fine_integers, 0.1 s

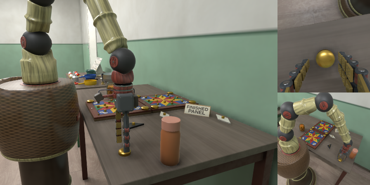R 444 -363 48, 0 0 -100, -19 98 0, 61. Base. Camera 456 -997 371, 6 97 -23, 100 -6 0
44417,-36337,4784,-3045,31259,-26,6112,0,0,0

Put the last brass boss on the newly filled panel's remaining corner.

44433,-36218,4307,-3042,31260,-7,6112,4,-12,-2
